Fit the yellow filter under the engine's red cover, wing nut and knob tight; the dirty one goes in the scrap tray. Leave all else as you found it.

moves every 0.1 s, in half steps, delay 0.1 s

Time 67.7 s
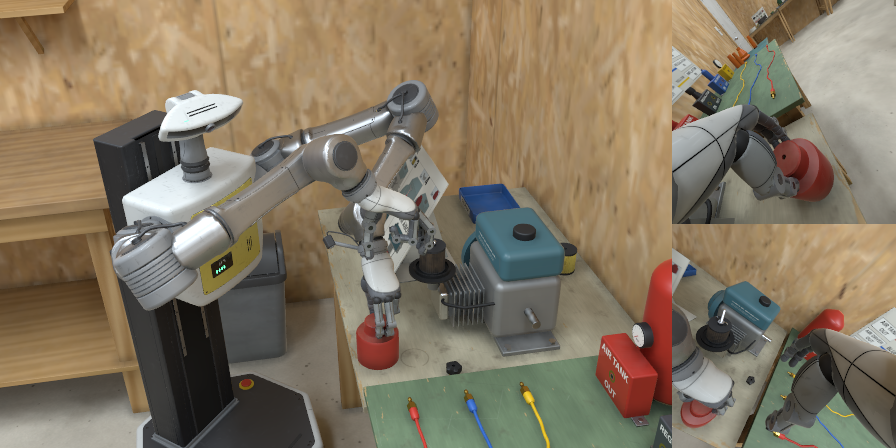C530 R515677537500600500599500512083t511501634i526600635m507601635r489544571e418651489 L507736558500600500469500595050t513485634i526417635m507418635r489453560e534654659

Lt499504500m500492500r500501506
Li499497500r500501506
Lr500501505
Lr500501504
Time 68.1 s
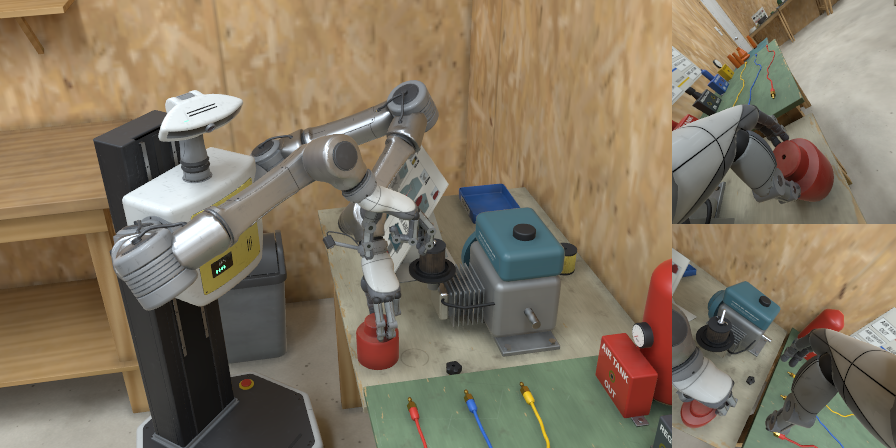C530 R515677537500600500599500512083t511501634i526600635m507601635r489544571e418651489 L507736558500600500469500595065t512490634i526409635m507409635r489455567e534654659

L499480501
L499456501
R497498503 L499428501
L497404503e462428518
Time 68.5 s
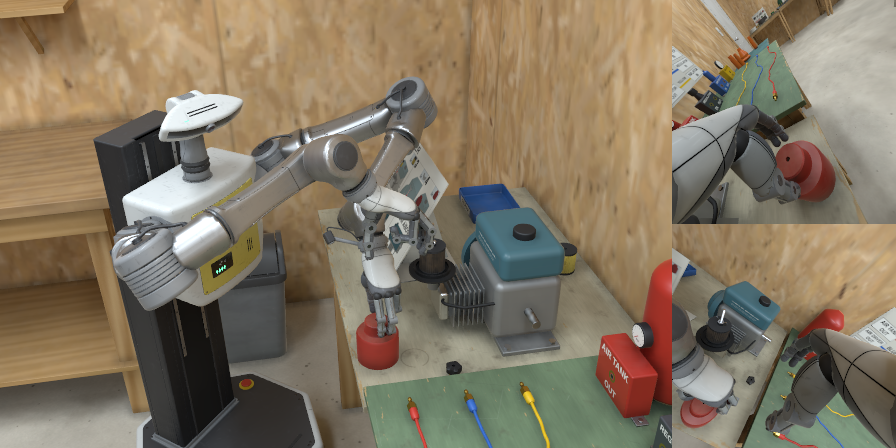C530 R516677537500600500599500512083t511501634i526600635m507601635r489544571e418651489 L507732558500600500469500595065t512490634i525409635m507409635r489456571e532651660

L500392506e455422525
L501392510e457432531
R501498504500502500500 L508400526500502500500e463448545
R504500507500508500500 L514406545500504500500
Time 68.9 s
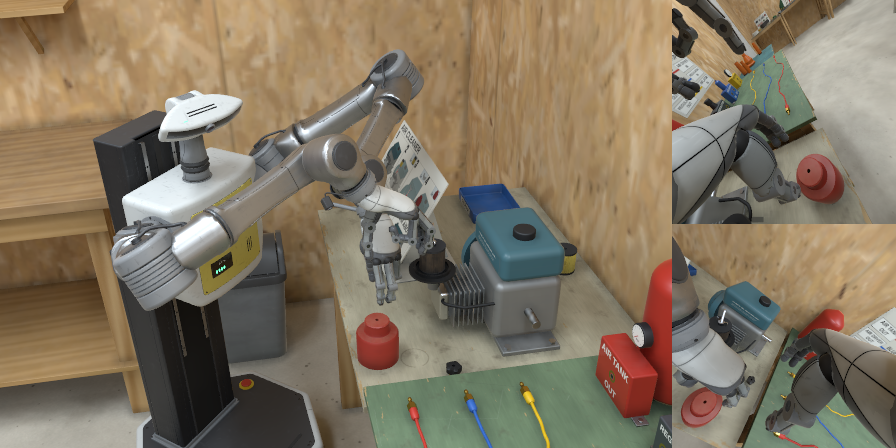C530 R515677537500600500599500512083t511501634i526600635m507601635r489544571e418651489 L508711559500600500469500595065t512490634i525409635m507409635r489456571e524636667

R508500517500516500500 L524424567501506499500
R513500524499524499500 L529444584501506499500
R518502530499530499500 L535462595501508501500
R520504531500534500500 L536474599501508501500e487524600
